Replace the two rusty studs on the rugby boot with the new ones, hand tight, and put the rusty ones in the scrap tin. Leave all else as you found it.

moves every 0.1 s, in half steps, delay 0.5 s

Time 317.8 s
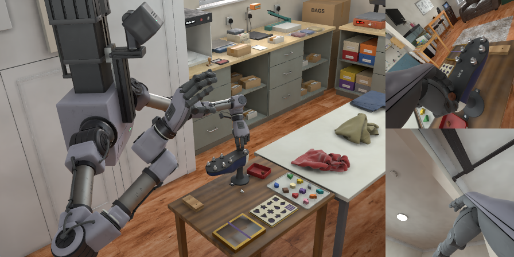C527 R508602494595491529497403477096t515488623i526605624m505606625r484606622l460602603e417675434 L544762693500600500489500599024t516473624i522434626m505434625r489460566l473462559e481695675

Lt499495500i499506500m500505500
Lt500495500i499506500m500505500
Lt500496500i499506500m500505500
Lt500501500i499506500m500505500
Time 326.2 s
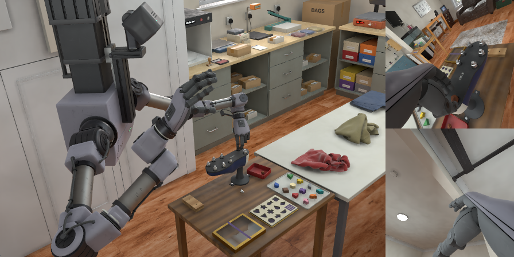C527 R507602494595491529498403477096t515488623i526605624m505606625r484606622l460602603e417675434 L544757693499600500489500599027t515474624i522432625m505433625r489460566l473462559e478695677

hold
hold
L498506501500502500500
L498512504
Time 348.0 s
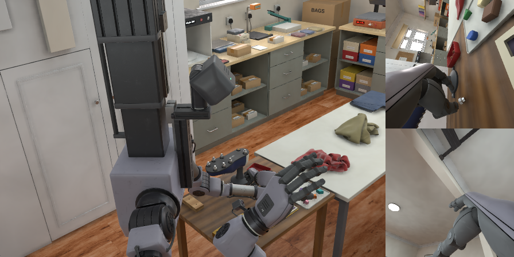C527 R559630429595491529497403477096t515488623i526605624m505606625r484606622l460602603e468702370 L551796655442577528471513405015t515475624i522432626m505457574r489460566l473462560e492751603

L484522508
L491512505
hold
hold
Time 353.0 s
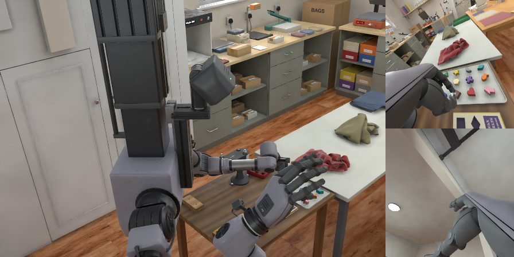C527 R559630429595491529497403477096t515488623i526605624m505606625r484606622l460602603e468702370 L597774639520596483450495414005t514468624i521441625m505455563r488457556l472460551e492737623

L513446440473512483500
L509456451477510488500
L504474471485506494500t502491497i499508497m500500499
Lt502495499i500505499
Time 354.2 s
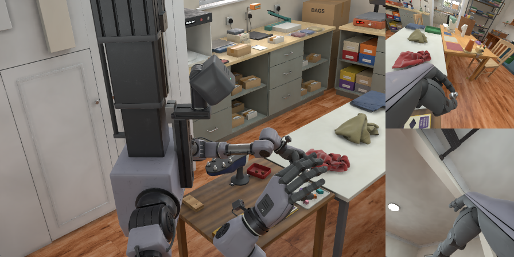C527 R559630429595491529497403477096t515488623i526605624m505606625r484606622l460602603e468702370 L610748611540570441430481431005t515469624i522440626m505456565r488458557l472460553e491727632

B460544527
B462541525
B468535521
B476526516
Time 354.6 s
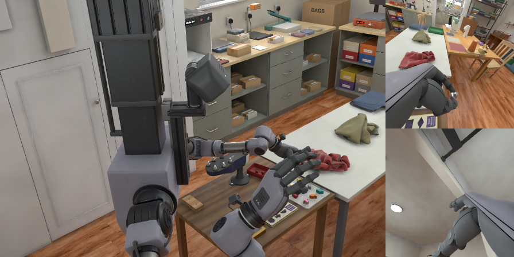C527 R554630444594491533498403477096t515488623i526605624m505606625r484606622l460602603e466702381 L597748628543570442433481428005t515469624i522440626m505456566r488458559l473461553e478727643

B487514509
B494507505
B493511506
B484524513
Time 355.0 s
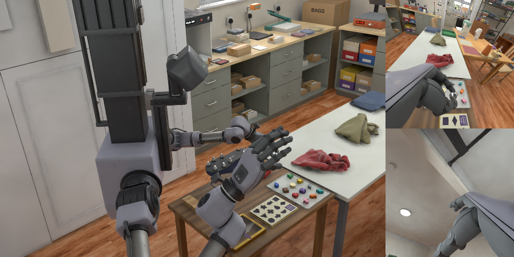C527 R545630468592491539500403477096t515488623i526605624m505606625r484606622l460602603e461702400 L576748654546570445438481424005t515469624i522440626m505456566r488458559l473461553e455727663

B475536520
B469545525
B466548527
B466548526
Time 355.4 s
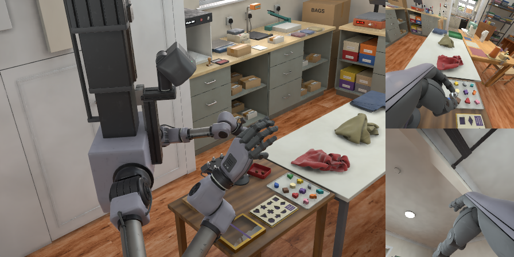C527 R542629477590491542501403477096t515488623i526605624m505606625r484606622l460602603e460702406 L568748663548569446440481422005t515469624i522440626m505456566r488458559l473461553e447727669

B469543524
B476534519
B485522513
hold
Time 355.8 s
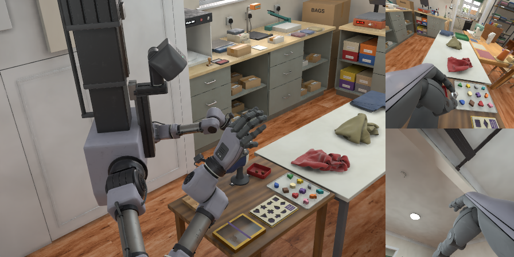C527 R533630502587491548502403477096t515488623i526605624m505606625r484606622l460602603e457702425 L547748690551570450446481418005t515469624i522440626m505456566r488458559l473461553e427727686

hold
hold
hold
hold
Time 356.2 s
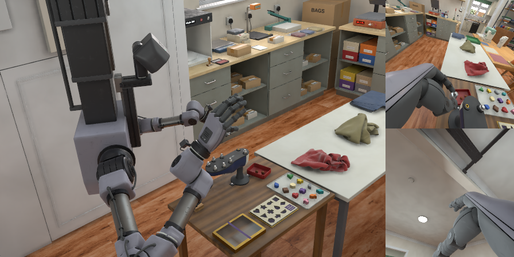C527 R524630521585491552504403477096t515488623i526605624m505606625r484606622l460602603e452702441 L527748710554570453450481415005t515469624i522440626m505456566r488458559l473461553e407727700

Lt500495499m500500501l500500501
hold
hold
L500500500
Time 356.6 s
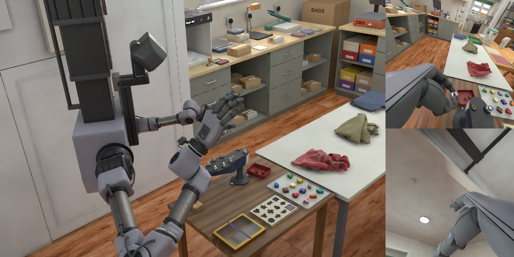C527 R525629522584491553503403478096t515488623i526605624m505606625r484606622l460602603e453702441 L527748710554570453451481415005t515469624i522440626m505456566r488458559l473461553e407727700

L508506494496502495500
L516514485491504489500
L529524472484504480500
L538532464479506474500
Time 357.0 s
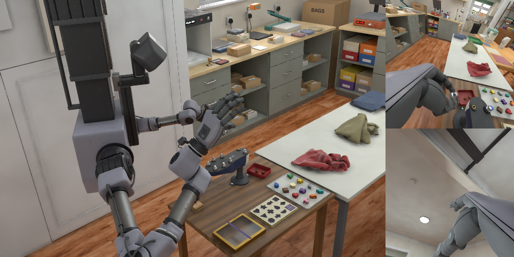C527 R524630522584491553503403477096t515488623i526605624m505606625r484606622l460602603e453702441 L527748710554570453451481415005t514469624i522441626m505456567r488458559l473461554e407727700

L543536458476504468500
L543534458478502466500
L538530461480500470500t502494499i500506498m500500499l500500499
L532524469483498473500t502495499i500505498r500500499
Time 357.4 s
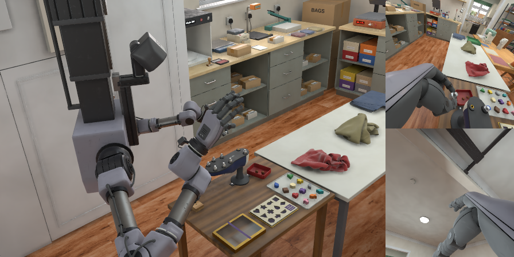C527 R524630522584491553503403477096t515488623i526605624m505606625r484606622l460602603e453702441 L530750707558563448447480417005t514469624i522441626m505456567r488458559l473461554e408731697

L521516478488498482500
L514510486493498488500t501495499i500504499
L508504494m500500501r500500501
L503502497499500498500
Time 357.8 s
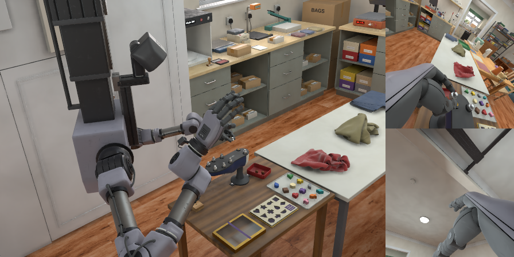C527 R524630522584491553503403477096t515488623i526605624m505606625r484606622l460602603e453702441 L538756699567542439441479422005t514469624i522441626m505456567r488458559l473461554e412743685

hold
hold
hold
hold
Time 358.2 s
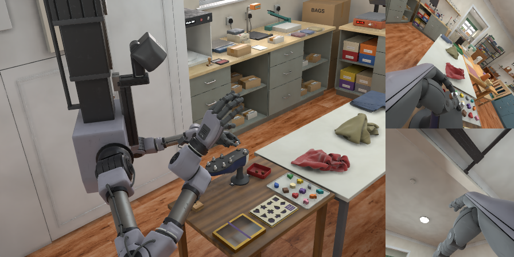C527 R524630522584491553503403477096t515488623i526605624m505606625r484606622l460602603e453702441 L543758695572528437440481423005t515468624i522440626m505456566r488458558l473461553e415747680

hold
L500508500
L500518500
L500520500
L500518500
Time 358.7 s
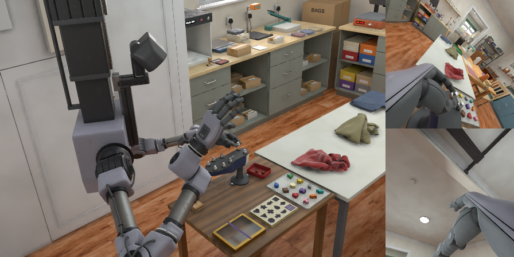C527 R524630522584491553503403477096t515488623i526605624m505606625r484606622l460602603e453702441 L543758695572528437440480423005t515468624i522440626m505456567r488458559l473461553e415747680

L500512500
L500508500
L500508500
hold
L500504500
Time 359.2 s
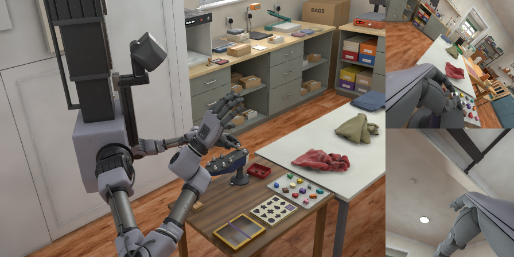C527 R524630522584491553503403477096t515488623i526605624m505606625r484606622l460602603e453702441 L543762695572528437440480423005t515468624i522440626m505456567r488458559l473461553e415748679

L500504500500502500500
L501504502500510500500
L503504503500518500500
L503502503500524500500t500497499i499506498
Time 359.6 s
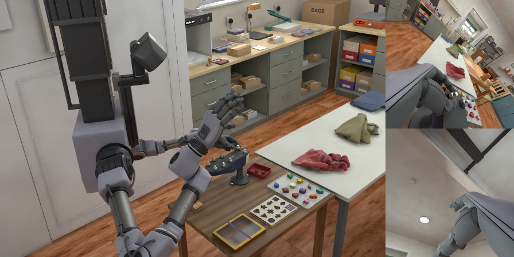C527 R524630522584491553503403477096t515488623i526605624m505606625r484606622l460602603e453702441 L543764695572528437440480423005t515468624i522440626m505456567r488458559l473461553e415748678

L504502502500524500500t500496499
L504500502501524502500
L503500500501524502500
L503500500500526500500
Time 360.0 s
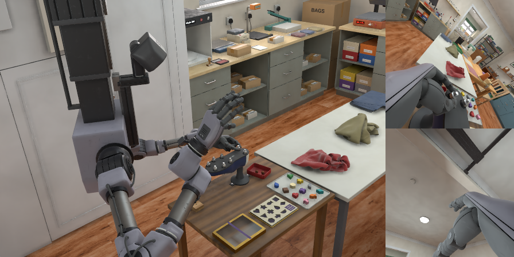C527 R524630522584491553503403477096t515488623i526605624m505606625r484606622l460602603e453702441 L543764695569527433436480425005t515468624i522440626m505456567r488458559l473461553e416746681

L503500500500524500500
L500500500500514500500
hold
hold
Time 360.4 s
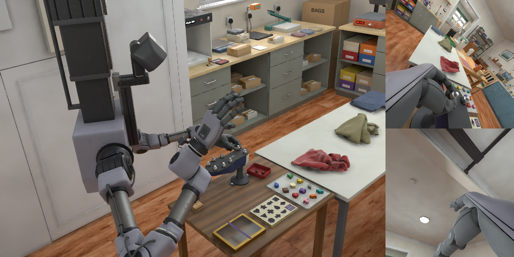C527 R524630522584491553503403477096t515488623i526605624m505606625r484606622l460602603e453702441 L543764695557528423425481437006t515469624i522441626m505456567r488458559l473461553e421741686

Lt500495499i499507498
Lt500494498i499508497m500500499r500500499
Lt500493498i499509497m500500498r500499498l500499499
Lt501492498i499510497m500500497l500499498
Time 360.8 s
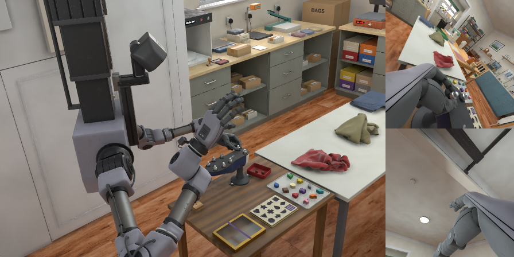C527 R524630522584491553503403477096t515488623i526605624m505606625r484606622l460602603e453702441 L543764695547527416417481448005t515468624i522440626m505456567r488458559l473461553e426739688

Lt501491497i499511496r500499498
Li499512496m500499498
L499498498
L499496498r500500499
L500494500
L500492500
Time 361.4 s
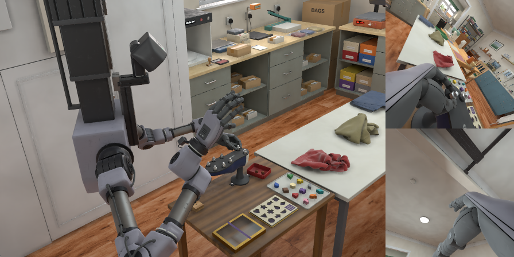C527 R524630522584491553503403477096t515488623i526605624m505606625r484606622l460602603e453702441 L543764695547527416417481448004t514467624i522440626m505456564r488457557l472460552e426739688

hold
hold
Lt504492498
hold
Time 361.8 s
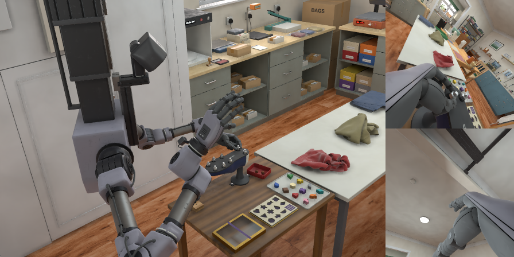C527 R524630522584491553503403477096t515488623i526605624m505606625r484606622l460602603e453702441 L543764695547528416417480448004t514467623i522440626m505455563r488457556l472460551e426739688

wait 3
Lt502496499i500507498
Lt499500500i500501500
Lt500501500i500499500
hold
Lt501501500i500499500
Lt501501500i500499500
Lt500505500i500495500m500500501
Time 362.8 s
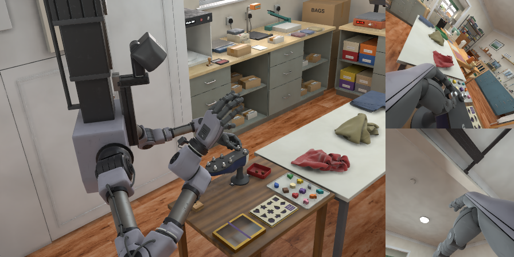C527 R524630522584491553503403477096t515488623i526605624m505606625r484606622l460602603e453702441 L543763695547528416417480448005t513467623i522439626m505455563r488457556l472460551e426738688

Lt501505500m500501505r500502505l500501504
Lt501504501m500500506r500503506
Lm500500506r500502508l500501505
L498496504i500500499m500500505l500501504
L493490511t501500500m500501504r500500504l500501504
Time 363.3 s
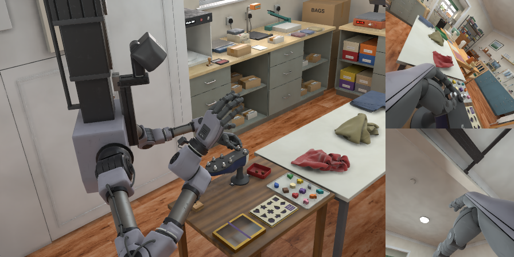C527 R524630522584491553503403477096t515488623i526605624m505606625r484606622l460602603e453702441 L543763695547527416417481448009t513470624i522436626m505455563r488457556l472460551e426738688

L490484519m500501504
L486480524
L488480520500502500500
hold
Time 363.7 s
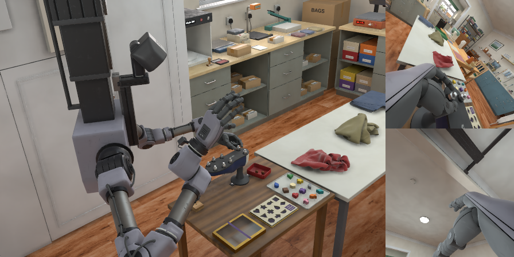C527 R524630522584491553503403477096t515488623i526605624m505606625r484606622l460602603e453702441 L543762695547527416417481448014t514474624i522433626m505455571r489460564l473462558e426738688

hold
hold
hold
hold
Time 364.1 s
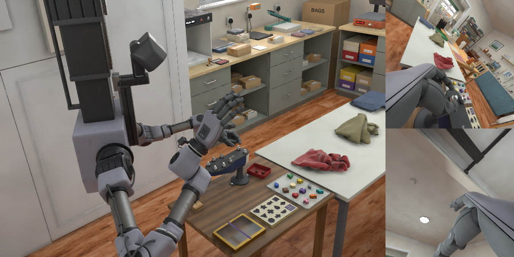C527 R524630522584491553503403477096t515488623i526605624m505606625r484606622l460602603e453702441 L541759699546528416417481448014t515474624i522433625m505456574r489460566l473462559e423735692

L501500502t500504501i500494502m500500504
Lt500516502i502482503m500495522
L500500500t500529501i503471501m500477542
Lt500532498i503472498m500446544
Lt500524496i502479496m500445527
Lt500512497m500464507
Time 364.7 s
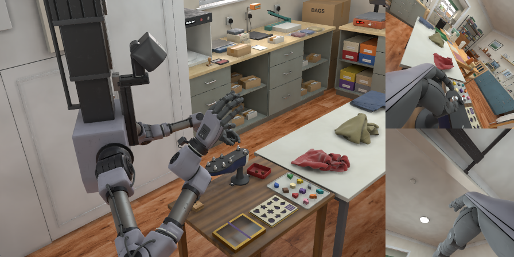C527 R524630522584491553503403477096t515488623i526605624m505606625r484606622l460602603e453702441 L541759699546528416417481448014t515474624i522433625m505456574r489460566l473462559e424735692

Lm500484500
hold
hold
hold
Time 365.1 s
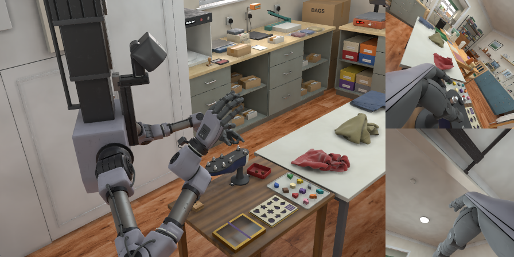C527 R524630522584491553503403477096t515488623i526605624m505606625r484606622l460602603e453702441 L541759700546527416417481448088t515508624i526399626m505410626r489460566l473462559e424735692

L505494503504502505500t500493502i500502501m500501500
L512490508507504512500t500490501i500505501m500505499
L520482512512504521500t500488501i499508501m500508500
L524478511518504532500t500489500i499509500m500510500
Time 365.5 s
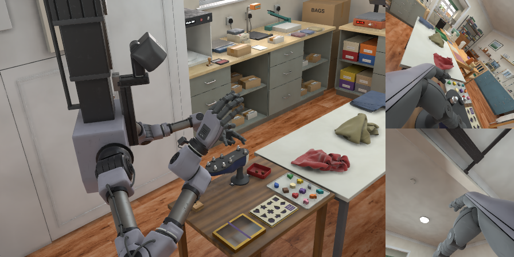C527 R524630522584491553503403477096t515488623i526605624m505606625r484606622l460602603e453702441 L541759700546528416417481448096t515512623i526394624m505394626r489460566l473462559e424735692

L525478508523502541500t500489500i499510500m500510500
L523480507525496547500t500489500i499510500m500511500
L521486504526488548500t500489500i499510500m500511500
L517488502526478548500t500489500i499510500m500511500
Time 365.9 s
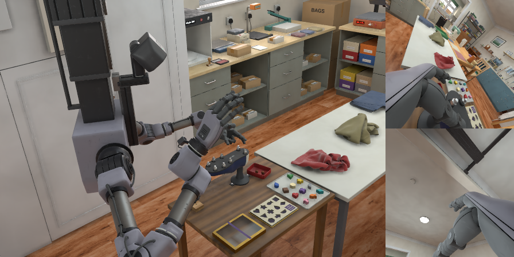C527 R524630522584491553503403477096t515488623i526605624m505606625r484606622l460602603e453702441 L543757701540538417418475449085t515501624i525402626m505400625r489460566l473462559e428734692

L515490503527470545500t500489500i499510500m500511500
L515488503528462541500t500491500i499511500m500511500
L514488501527458537500t500498500i499511500m500511500
L509488495527454537500t500498500i500505500m500505500
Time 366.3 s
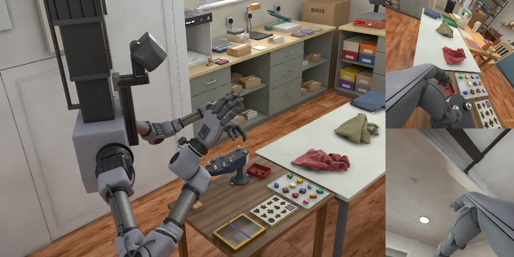C527 R524630522584491553503403477096t515488623i526605624m505606625r484606622l460602603e453702441 L547754703528562427432459439058t515487624i524415625m505414625r489460566l473462559e443733687

L503492487526452535500t500501500m500501500
L498494478528452534500t500494499i500502499m500502499r500500499l500500499
L492498471529456533500t500499500i500502500m500502500r500500501l500501500
L488500466530460530500t500499500i500501500m500501500l500500501
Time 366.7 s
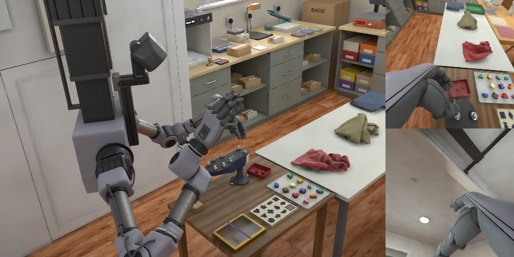C527 R524630522584491553503403477096t515488623i526605624m505606625r484606622l460602603e453702441 L550752705525582448465458416036t515479625i523428626m505428625r489460566l473462559e458732675

L487502464530466527500t500496500i500503500m500502500r500500499l500500499
L485502466527472524500t500499500i500501500m500501500r500500499l500499500
L488502469525478521500t500501500m500500501r500499500
L491500474519484518500t500502500i500499500m500499500r500500501l500500501
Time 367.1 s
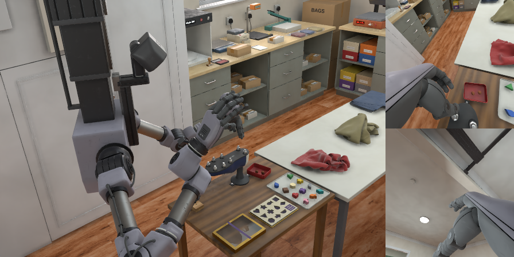C527 R524630522584491553503403477096t515488623i526605624m505606625r484606622l460602603e453702441 L548751702517595473504472404031t515476624i523430625m505430625r489460566l473463559e471729659

L494498479514490511500i500499500
L496498485509494508500
L496500495505496503500
L499500498
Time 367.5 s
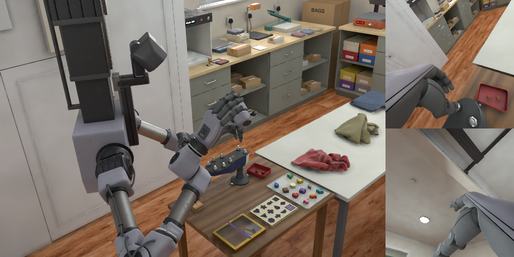C527 R524630522584491553503403477096t515488623i526605624m505606625r484606622l460602603e453702441 L545751697506599492524490403029t515475624i522431625m505431625r489460565l473462559e477728647

hold
hold
hold
hold
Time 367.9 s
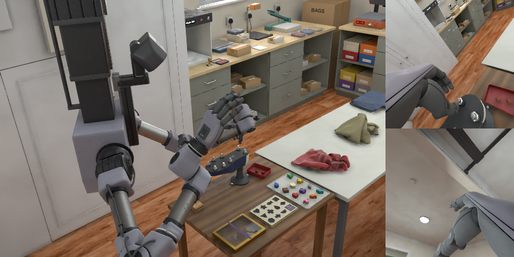C527 R524630522584491553503403477096t515488623i526605624m505606625r484606622l460602603e453702441 L544751694501600500530500405031t515476624i523430625m505430625r489460566l473462560e478727643

hold
L500516500500480503500
L503534500500460503500t500495499i500502499m500502499r500500499l500500499
L503542500500448500500t500499500i500501500m500501500r500500499l500501500
L501540502500448500500t500499500r500501500l500501500
L498534501500456500500t500496499i500502500m500502500r500500499l500500499
L500524500500470500500t501491498i500505499m500504499r500500497l500500497
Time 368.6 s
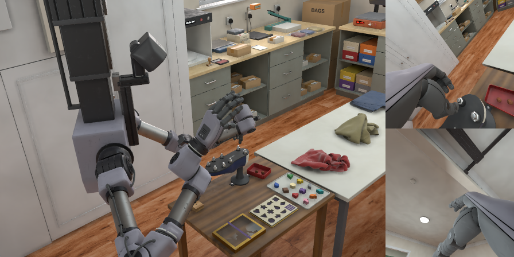C527 R524630522584491553503403477096t515488623i526605624m505606625r484606622l460602603e453702441 L544752694500600500535500406031t515476624i523430625m505430625r489460566l473462560e479726643

L500512500500484500500t500502500i500499500m500499500r500500501l500499500
L500504500t500500501i500501500m500501500r500500501
Lt500504502i500498501m500499501r500500502l500500502
Lt500502501
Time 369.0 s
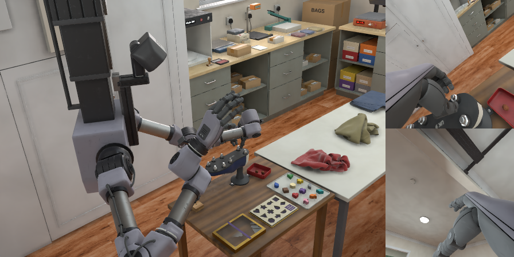C527 R524630522584491553503403477096t515488623i526605624m505606625r484606622l460602603e453702441 L544760694499600500565500424027t515473624i522432625m505431625r489460566l473463559e485716645

hold
hold
hold
L502500499
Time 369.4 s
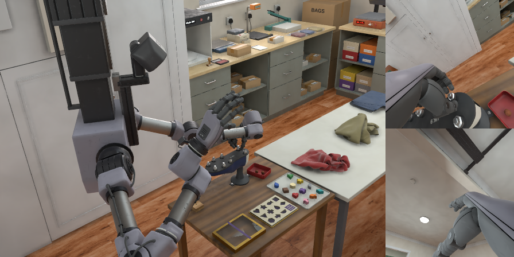C527 R524630522584491553503403477096t515488623i526605624m505606625r484606622l460602603e453702441 L544762694500600500570500429026t515473625i522432626m505432625r489460566l473463560e487712645

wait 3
Lt500497500i500503500m500502500
Lt500494500i499506500m500505500
Lm500505500
Lt500495500i499506500m500505500
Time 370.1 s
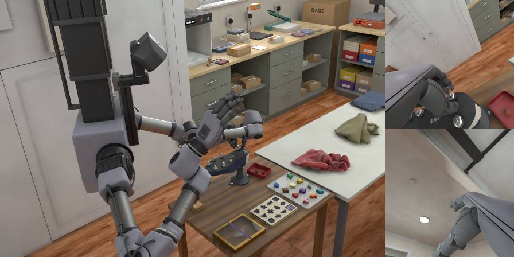C527 R524630522584491553503403477096t515488623i526605624m505606625r484606622l460602603e453702441 L544762694499600500570500429027t515474625i522432626m505432625r489460566l473463560e487712645

Lt500495500i499506500m500505500
Lt500500499i499506500m500505500
Li500501500m500505500
Lt500494498i500504498m500502499
Lt501486497i499507498m500503498r500500498l500500498
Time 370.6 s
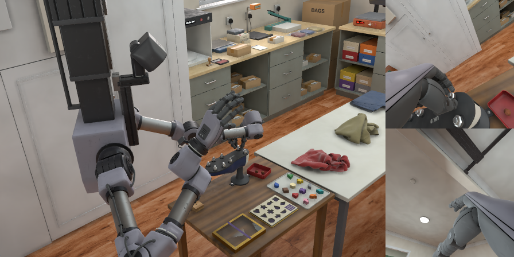C527 R524630522584491553503403477096t515488623i526605624m505606625r484606622l460602603e453702441 L544762694499600500570500429015t515469625i522438626m505438625r489460566l473463560e487712645

Lt501484496i499508497m500504497r500500497
L500500500500504500500l500500497
L500500500500530500500i499509497m500505497r500500497
L500500500500560500500t502487496r500500497l500500498
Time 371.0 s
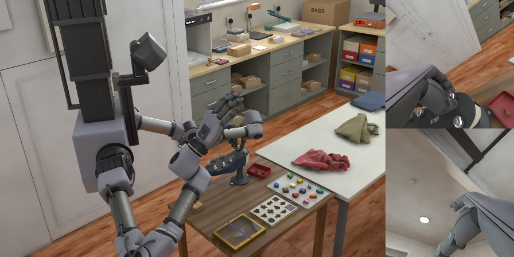C527 R524630522584491553503403477096t515488623i526605624m505606625r484606622l460602603e453702441 L544762694499600500570500429012t515468624i522441626m505441626r489460566l473463560e487712645

L499500498500586497500l500500498
L499500498500602497500t502486496m500506498r500500497l500500498
L499500498500610500500t502484495i499510496l500500498
L499500498501610502500t502483494i499511496m500507497r500499497l500499498
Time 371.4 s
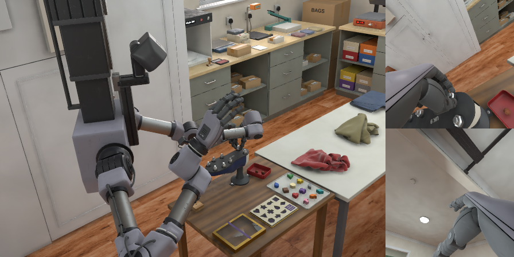C527 R524630522584491553503403477096t515488623i526605624m505606625r484606622l460602603e453702441 L545762694499600500564500423010t514466624i521441626m505441625r489460563l473463557e485716644

L499500498500612500500t501482494l500499498
L499500498499608498500l500499498
L500500500499610498500i499512496r500499499
L500500500500610500500
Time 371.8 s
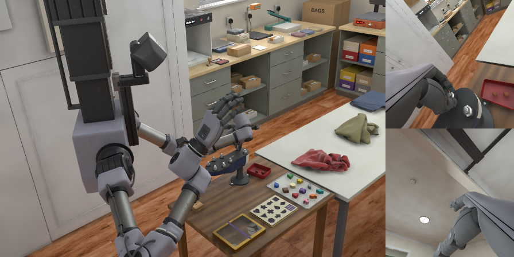C527 R524630522584491553504403478096t515488623i526605624m505606625r484606622l460602603e453702441 L544762693500600499502499400010t515466624i522441626m505441625r489460559l473463554e471736643

L500500500500612500500r500499499l500499499
L499500498497612500500
L499500498497608500500
L500500500497612500500
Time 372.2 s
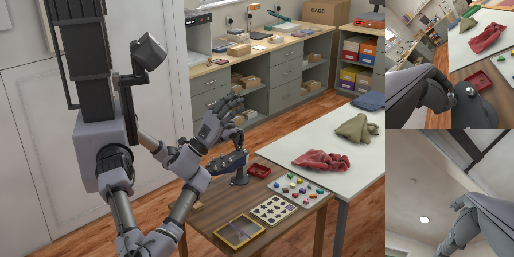C527 R524630522584491553504403478096t515488623i526605624m505606625r484606622l460602603e453702441 L544762693500600500430500428010t515466624i522441626m505441625r488459557l473461552e457746650

L500500500497612500500
L500500500497610500500
L500500500497608500500
L500500500498606501500
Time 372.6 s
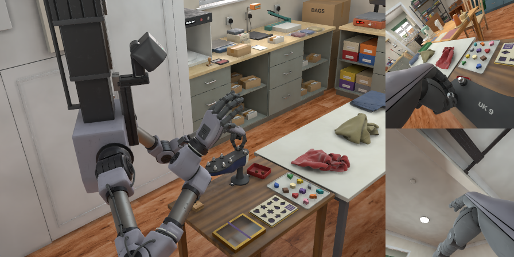C527 R524630522584491553504403477096t515488623i526605624m505606625r484606622l460602603e453702441 L544762693500600501400499509010t514466624i521441626m505441625r488458556l472461551e450743667

L500500500500594500500
L500500500500574500500
L499500498500552500500
L500498497t502485495i499510496m500506497r500499500l500499500
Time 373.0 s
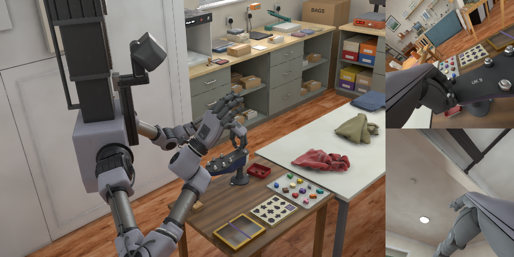C527 R524630522584491553503403477096t515488623i526605624m505606625r484606622l460602603e453702441 L544762694500600500436500577010t514466624i521441626m505441625r488458556l472461551e459730676

L499496498501508502500t502483494m500507497
L499496498t503482494i499510496
Lt503481494i499509497
L502496499
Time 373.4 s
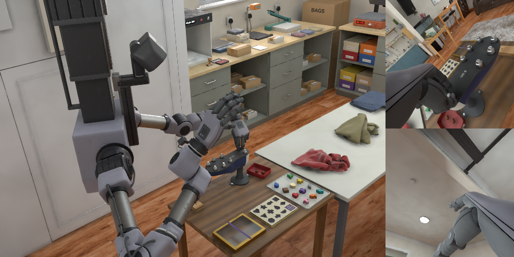C527 R524630522584491553503403477096t515488623i526605624m505606625r484606622l460602603e453702441 L544762694500600499477501597010t515466624i521441626m505442625r488458556l472461551e476711673

hold
hold
hold
hold
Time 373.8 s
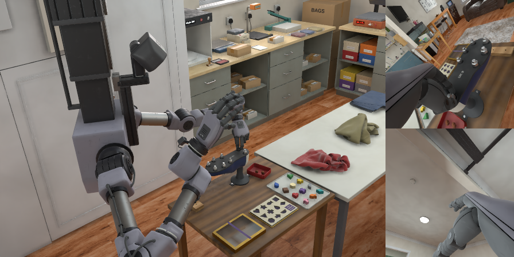C527 R524630522584491553503403477096t515488623i526605624m505606625r484606622l460602603e453702441 L544762693500600500480500598010t514467625i521443625m505442625r488457556l472460551e478708673

L500500500502496499500t502490497i500504498m500504498
L502502499502494499500t500499500i500500501m500501500
L502502499500494500500t500501500i500499500m500499500
L500502500500494500500m500499500
L500502500500494500500t500500499i500499500m500498500
L501502502501490502500i500498500m500498500
L501500502501466502500t500504500i501495500m500495500
L501500502502440499500t501505500i501493500m500494500r500502504l500501504
